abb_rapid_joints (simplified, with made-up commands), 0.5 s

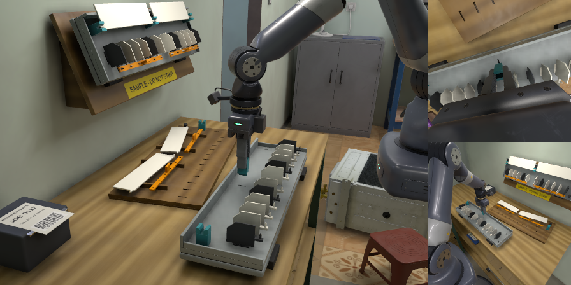R joints -31 46 82 0 53 31, 480 249 105, 0 -1 -100, 0 -100 1, 17. Torso joints 530. Base. Camera 265 1096 467, 30 -89 -34, -94 -33 2
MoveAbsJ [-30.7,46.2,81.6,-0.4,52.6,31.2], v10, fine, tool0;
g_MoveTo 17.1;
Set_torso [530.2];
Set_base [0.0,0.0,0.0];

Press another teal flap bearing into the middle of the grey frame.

MoveAbsJ [-30.7,48.1,81.9,0.1,50.4,30.8], v40, fine, tool0;
g_MoveTo 0.1;
Set_base [0.0,0.1,0.0];
